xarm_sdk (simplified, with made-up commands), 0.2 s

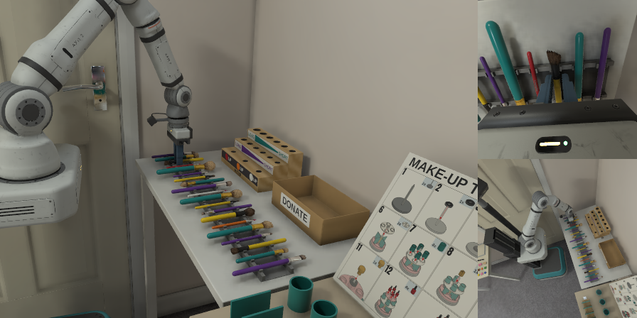R 473 242 25, 0 0 -100, -13 99 0, 16. Camera 259 -1057 522, 29 89 -35, 95 -30 4
arm.set_servo_cartesian([473.5, 241.6, 24.9, -179.9, -0.1, -172.7])
arm.set_gripper_position(127)

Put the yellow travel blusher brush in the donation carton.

arm.set_servo_cartesian([473.4, 241.6, 25.1, -179.9, 0.0, -172.7])
arm.set_gripper_position(0)
